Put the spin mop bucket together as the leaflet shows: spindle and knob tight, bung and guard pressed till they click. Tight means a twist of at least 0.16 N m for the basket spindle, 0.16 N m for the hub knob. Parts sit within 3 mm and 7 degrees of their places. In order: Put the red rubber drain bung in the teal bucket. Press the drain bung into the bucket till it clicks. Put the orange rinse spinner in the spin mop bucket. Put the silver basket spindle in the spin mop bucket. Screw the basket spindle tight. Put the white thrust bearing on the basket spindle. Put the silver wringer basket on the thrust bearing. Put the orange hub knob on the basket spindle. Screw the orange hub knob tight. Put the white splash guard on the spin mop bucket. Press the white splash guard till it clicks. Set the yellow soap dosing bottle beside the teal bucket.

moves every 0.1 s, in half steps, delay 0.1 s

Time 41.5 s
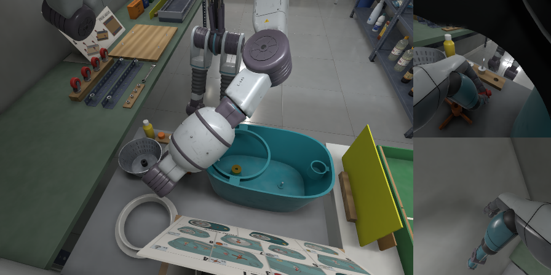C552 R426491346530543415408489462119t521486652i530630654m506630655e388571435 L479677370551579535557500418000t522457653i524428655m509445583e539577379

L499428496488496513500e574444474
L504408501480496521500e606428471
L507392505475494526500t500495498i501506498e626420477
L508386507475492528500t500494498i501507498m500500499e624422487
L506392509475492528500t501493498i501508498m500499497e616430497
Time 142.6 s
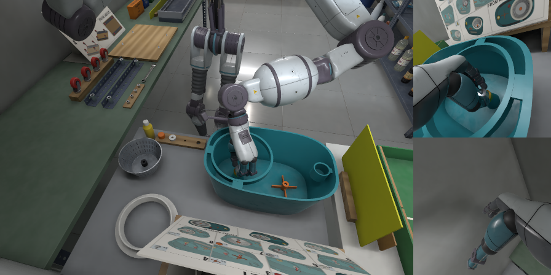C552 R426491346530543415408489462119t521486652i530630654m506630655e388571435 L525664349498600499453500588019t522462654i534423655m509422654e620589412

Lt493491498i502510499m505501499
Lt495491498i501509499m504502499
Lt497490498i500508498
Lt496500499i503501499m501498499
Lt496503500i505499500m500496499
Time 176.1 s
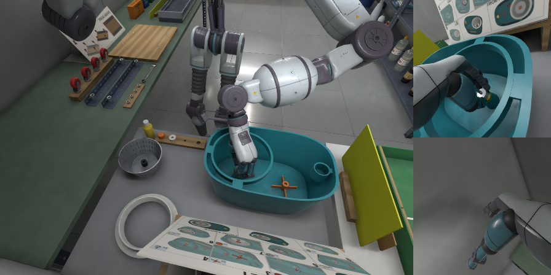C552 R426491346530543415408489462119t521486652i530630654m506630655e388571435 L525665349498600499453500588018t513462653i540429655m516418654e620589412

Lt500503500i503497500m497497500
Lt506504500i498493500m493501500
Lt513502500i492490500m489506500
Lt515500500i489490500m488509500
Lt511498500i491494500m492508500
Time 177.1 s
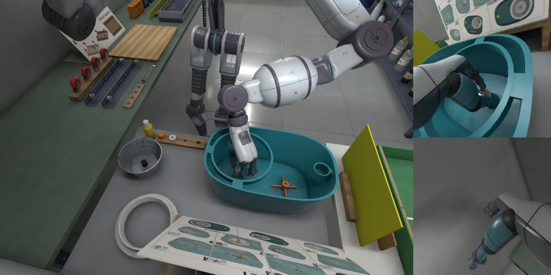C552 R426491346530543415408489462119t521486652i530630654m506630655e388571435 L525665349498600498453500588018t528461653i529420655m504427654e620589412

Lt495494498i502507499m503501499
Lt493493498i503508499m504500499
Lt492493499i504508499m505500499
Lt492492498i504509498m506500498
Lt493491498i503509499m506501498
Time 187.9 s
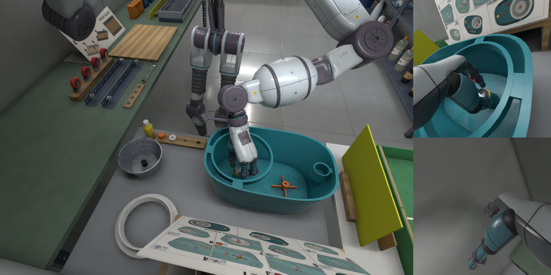C552 R426491346530543415408489462119t521486652i530630654m506630655e388571435 L525665349498600498453500588026t531465653i528414654m500423655e620589412

Lt498492499i498507499m503505499
Lt496494499i499506499m503503499
Li500504499m503501499
Lt495497500i502504500m503500500
Lt494497499i504505500m504499500
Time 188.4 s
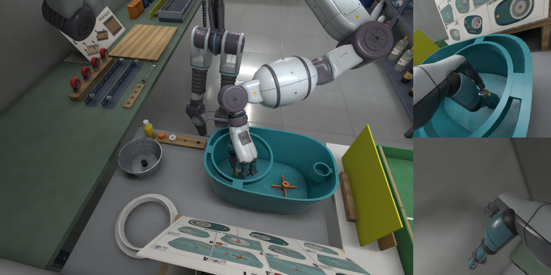C552 R426491346530543415408489462119t521486652i530630654m506630655e388571435 L525665349498600499453500588018t529461653i527419654m504426655e620589412

Lt492497499i506506500m505498500
Lt491496499i506507499m506498499
Lt490495499i505508499m507498499
Lt491494499i504508499m507500499
Lt493493499i503508499m505501499
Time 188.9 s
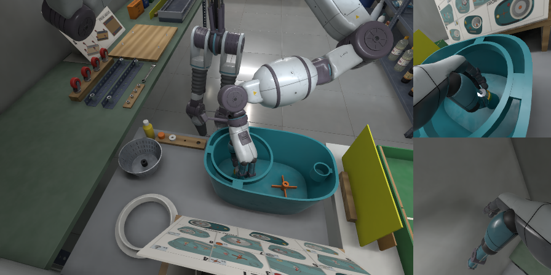C552 R426491346530543415408489462119t521486652i530630654m506630655e388571435 L525665349498600498453500588020t517462654i537426654m514419656e620589412

Lt495499500i503503500m503499500
Lt496502500i504500500m501497500
Lt497504499i505498500m500495499
Lt500504499i502496500m497497499
Lt508504500i497492500m491500500
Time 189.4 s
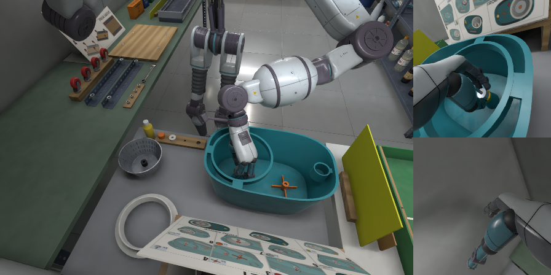C552 R426491346530543415408489462119t521486652i530630654m506630655e388571435 L525665349498600499453500588023t511464653i543427654m516414655e620589412

Lt515502500i490489500m487506500
Lt518499500i487490500m487509500
Lt512497500i489495500m492509500
Lt505495500i493501500m498507500
Lt500492499i497505499m502506499
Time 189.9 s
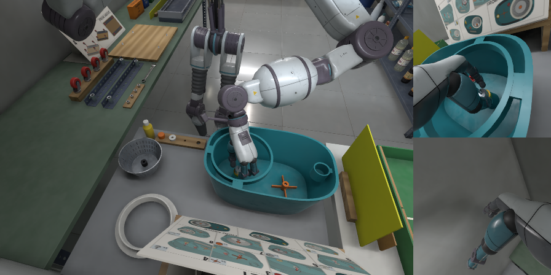C552 R426491346530543415408489462119t521486652i530630654m506630655e388571435 L525665349498600498453500588024t531464653i528415654m500424655e620589412

Lt498492499i499506499m504505499
Lt497495499i500505499m503502499
Lt496497499i501504500m502500500
Lt495497499i503505500m503499500
Lt493497499i505506499m504498499
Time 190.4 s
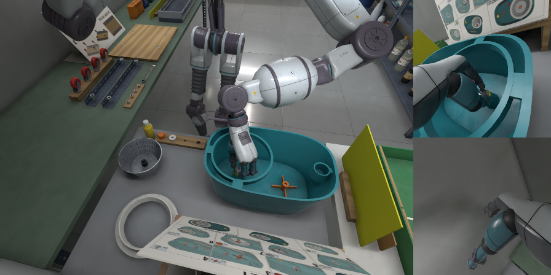C552 R426491346530543415408489462119t521486652i530630654m506630655e388571435 L525665349498600498453500588018t528461653i528419654m504425655e620589412

Lt491496499i506507499m506498499
L500502500t490495499i506508499m507498499
Lt491495499i505508499m507499499
Lt492494499i503508499m505500499
Lt495493499
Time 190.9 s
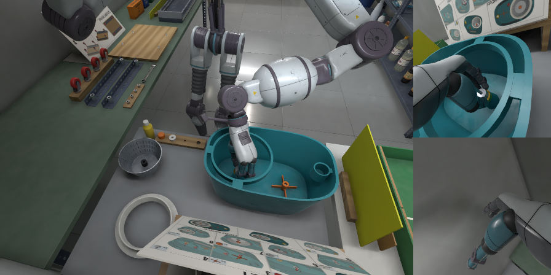C552 R426491346530543415408489462119t521486652i530630654m506630655e388571435 L525665349498600498453500588019t517462653i537426654m514419655e620589412

Lt496500500i503501500m502498500
Lt496504500i505499500m501495500
Lt498504500i504497500m500496500
Lt504505500i499494500m494498500
Lt513503500i492490500m488504500
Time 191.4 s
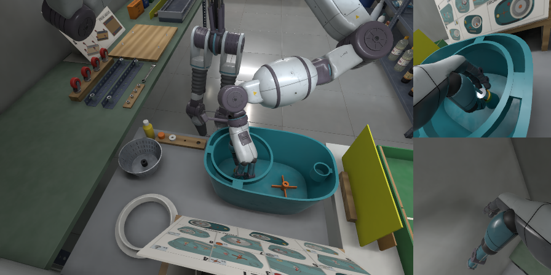C552 R426491346530543415408489462119t521486652i530630654m506630655e388571435 L525665349498600499453500588024t511465654i543426654m516414655e620589413

Lt518500500i487489501m485508500
Lt515498499i488492500m490510499
Lt508496500i492498500m496508500
Lt502493499i496503499m501506499
Lt498492499i498506499m503505499
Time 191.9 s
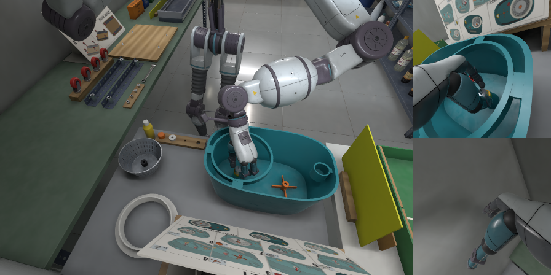C552 R426491346530543415408489462119t521486652i530630654m506630655e388571435 L525665349498600498453500588022t531463653i527416654m501425655e620589412

Lt497494499i500506499
Lt496496499m503501500
Lt495497499i503504500m503499500
Lt493497499i504505500m504498500
Lt492497499i506506499m505498499
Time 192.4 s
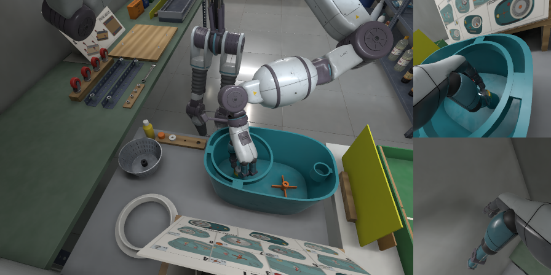C552 R426491346530543415408489462119t521486652i530630654m506630655e388571435 L525665349498600498453500588019t527461653i529420654m505424655e620589412

Lt491496499i506507499m506498499
Lt491495499i505508499m507499499
Lt492494499i504508500m507500499
Lt493493499i502507500
Lt495499500i503503500m502498500
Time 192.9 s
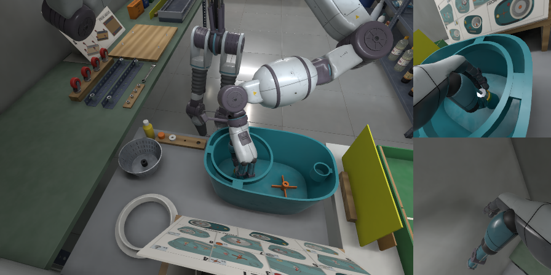C552 R426491346530543415408489462119t521486652i530630654m506630655e388571435 L525665349498600498453500588019t515462653i538428655m516418655e620589412

Lt496502500i504500500m501496500
Lt497504500i505498500m500495500
Lt501504500i502495500m496497500
Lt509504500i495491500m490502500
Lt516502500i489489500m486507500
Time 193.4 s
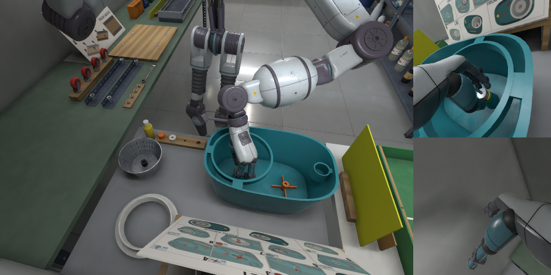C552 R426491346530543415408489462119t521486652i530630654m506630655e388571435 L525665349498600498453500588027t514466654i541423654m512414655e620589413

Lt518499500i486490500m488510500
Lt511497500i490496500m493508500
Lt504494499i494502499m499507499
Lt499492499i498506499m503506499
Lt498492499i499506499
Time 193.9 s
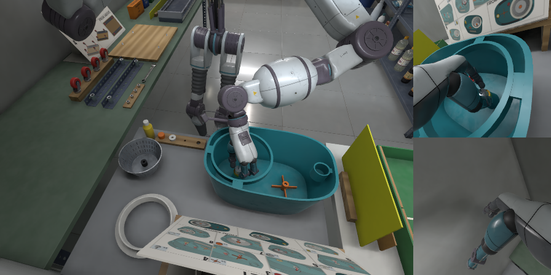C552 R426491346530543415408489462119t521486652i530630654m506630655e388571435 L525665349498600498453500588022t531463653i527417654m501425655e620589412

Lt497495500m503502500
Lt496497499i502504500m502500500
Lt494497499i504505500m503499500
Lt492497499i505506500m505498499
Lt491496499i506507499m506497499
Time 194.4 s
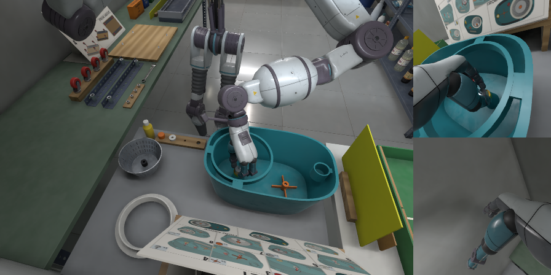C552 R426491346530543415408489462119t521486652i530630654m506630655e388571435 L525665349498600498453500588019t526462654i530420655m506424656e620589412

Lt491495499i505508499m507498499
Lt491494499i505508499m507499499
Lt493494499i503508499
Lt495493498m503501499
Lt496501500i503501500m502497500
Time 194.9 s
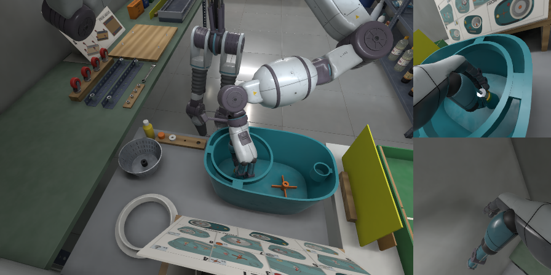C552 R426491346530543415408489462119t521486652i530630654m506630655e388571435 L525665349498600499453500588018t514461654i539428654m516418655e620589412

Lt496504500i505498500m501495500
Lt499505500i504497500m498496500
Lt506505500i498493500m493500500
Lt514503500i491490500m487505500
Lt518500499i487489500m486509499
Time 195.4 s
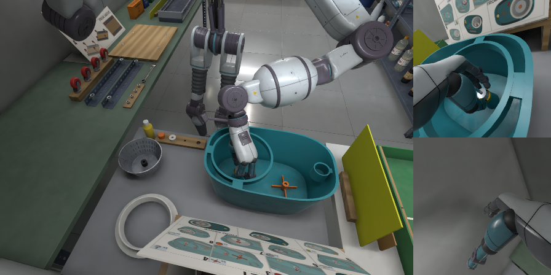C552 R426491346530543415408489462119t521486652i530630654m506630655e388571435 L525665349498600498453500588027t515467654i541423654m512414656e620589413

Lt514497499i489493500m490509499
Lt506495499i493499500m497507499
Lt500493500i496504500m502506500
Lt498492500i498506500m504505500
Lt497494500i499505500m503503500
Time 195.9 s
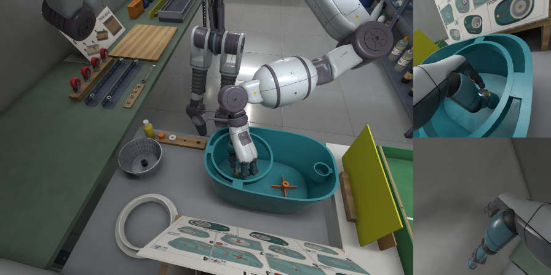C552 R426491346530543415408489462119t521486652i530630654m506630655e388571435 L525665349498600498453500588019t530461653i527417654m502426655e620589412

Lt496496499i501504499m502501499
Lt495497499i503505499m503499499
Lt493497499i505506499m504498499
Lt492497499i506507499m506498499
Lt491496499i506508499m507498499
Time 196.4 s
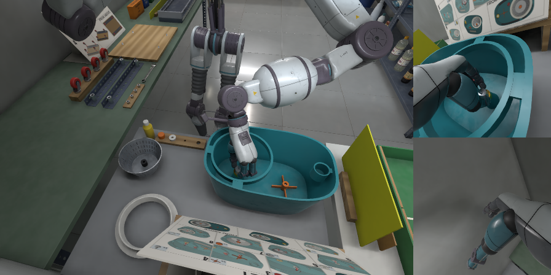C552 R426491346530543415408489462119t521486652i530630654m506630655e388571435 L525665349498600499453500588020t524462654i532421655m507422655e620589412

Lt491495499i505508499m507499499
Lt492494499i503508499m506500499
Lt494493498i502507499
Lt495500500i503502500m502498500
Lt496503500i505499500m501496500
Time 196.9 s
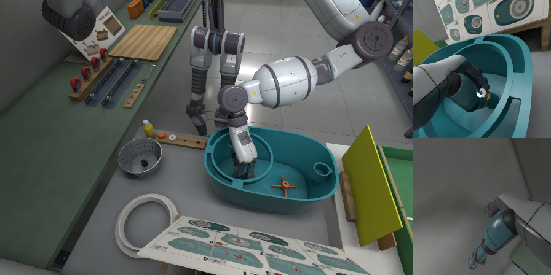C552 R426491346530543415408489462119t521486652i530630654m506630655e388571435 L525665349498600499453500588018t514461653i539428654m516418655e620589412

Lt497504500m500496500
Lt503504500i500494500m495498500
Lt511504500i494491500m489502500
Lt517501500i488489500m485507500
Lt517499500i487491500m488509500
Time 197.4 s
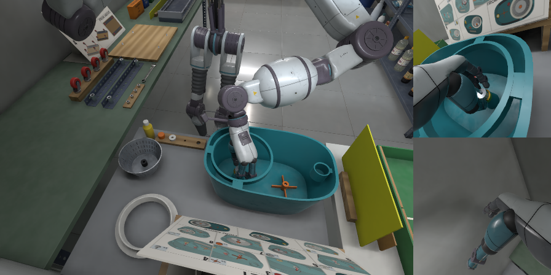C552 R426491346530543415408489462119t521486652i530630654m506630655e388571435 L525665349498600498453500588029t522467654i536419654m506416655e620589413

Lt510496500i491497500m494508500
Lt503493499i495502500m500507499
Lt498491499i498506500m503506499
Lt496493499i499506499m504504499
Li501505499m503501500
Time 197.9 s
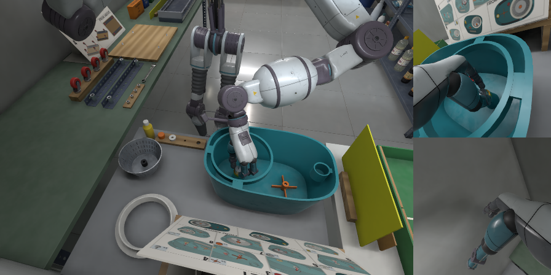C552 R426491346530543415408489462119t521486652i530630654m506630655e388571435 L525665349498600498453500588017t530460653i526418654m502427655e620589412

Lt496497499i502504499m503500500
Lt494497499i504505500m504499500
Lt492497499i505506499m505498499
Lt490496499i506507499m506497499
Lt490495499i505508499m507498499
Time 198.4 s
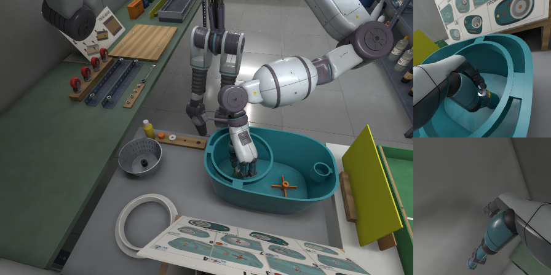C552 R426491346530543415408489462119t521486652i530630654m506630655e388571435 L525665349498600499453500588020t523462654i533422654m509421655e620589412

Lt491494499i504509499m507499499
Lt493493498i503508499
Lt496494498
Lt497497499i502502500m501499500
Lt497502500i504499500m501496500
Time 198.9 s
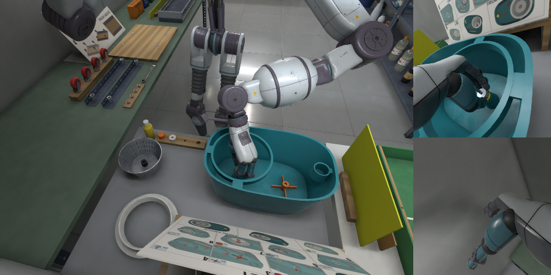C552 R426491346530543415408489462119t521486652i530630654m506630655e388571435 L525665349498600498453500588018t514461653i539428654m516418655e620589413

Lt497504500i504498500m500495500
Lt500504500i502497500m498496500
Lt504504500i499495500m495499500
Lt508503500i496493500m493502500
Lt509502500i495493500m492503500
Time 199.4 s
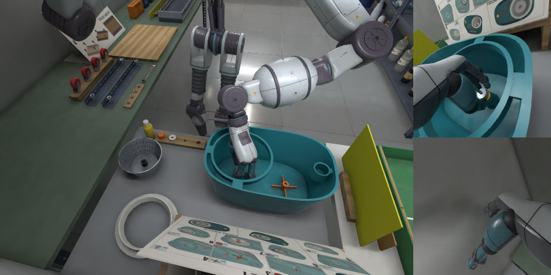C552 R426491346530543415408489462119t521486652i530630654m506630655e388571435 L525665349498600498453500588027t514466653i542424654m513413655e620589412

Lt499500500i500500501m501500500
Lt501502500i496496500m501499499
Lt502502500i496495500m501499499
hold
Lt503497500i497502500m499501500
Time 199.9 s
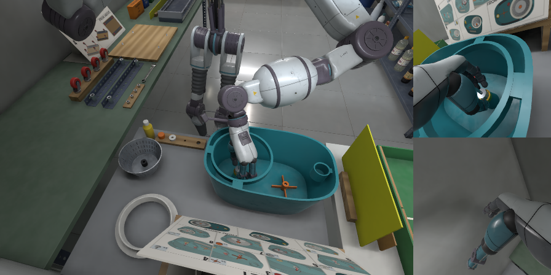C552 R426491346530543415408489462119t521486652i530630654m506630655e388571435 L525665349498600498453500588034t520469653i535415655m509414654e620589412

Lt501494500i498505500m500504500
Li499505500
Lt500495500i500505500m500505500
Lt500496500i500505500m500505500
Lt500501500i500505500
